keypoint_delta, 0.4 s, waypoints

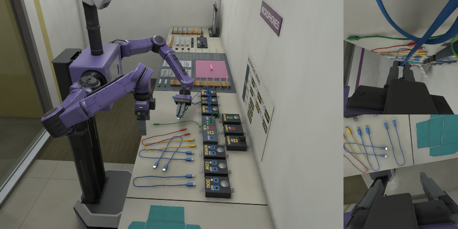R -109 621 891, 0 100 0, -6 0 -100, 94. L 46 869 1348, -23 56 -80, 94 -9 -33, 15. Base. Camera 951, 0 54 84, 100 0 0

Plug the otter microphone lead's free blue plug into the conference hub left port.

R500500500 L517454487531551545568561544 B500500500
